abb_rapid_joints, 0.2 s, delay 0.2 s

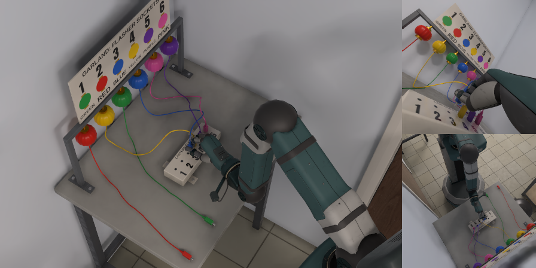R joints 8 58 122 -89 7, 632 -65 73, 79 -4 -62, 60 -18 78, 0, tips 41 47 118, 20 46 120, 6 34 76. Torso joints 635. Camera -24 614 1501, 39 -42 -82, -72 -69 1
MoveAbsJ [8.4,58.0,122.4,-88.9,6.7], vmax, fine, tool0;
g_MoveTo 0.0;
Set_thumb [41.5,46.9,117.6];
Set_index [20.4,46.4,120.4];
Set_middle [5.7,34.5,76.1];
Set_torso [635.4];

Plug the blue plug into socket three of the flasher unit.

MoveAbsJ [8.2,60.2,120.2,-89.4,7.1], vmax, fine, tool0;
Set_thumb [24.9,60.3,112.9];
Set_index [20.0,39.8,117.0];
Set_middle [5.7,34.1,76.6];
